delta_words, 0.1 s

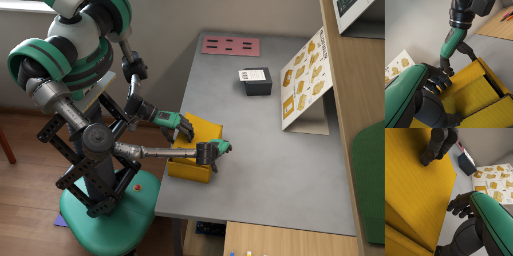R 85 1134 999, 24 96 11, 23 -16 96, 70, tips 15 4 124, 22 89 125, 4 89 125, -12 90 121, -28 91 108. L -50 1093 1063, 42 91 -8, -88 42 21, 53, tips 15 -13 125, 21 -81 126, 4 -82 125, -12 -77 121, -27 -78 109. Base. Camera 2000, -1 70 72, 100 1 0

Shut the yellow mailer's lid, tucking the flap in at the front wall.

R right 0 tipaway 0 close 1t500499500i500500500m500500500r500500500l500500501 L left 13 down 12 away 4 tipaway 1 tipleft 6 close 13t501493499i500506499m500506499r500501500l500502500 B500500500
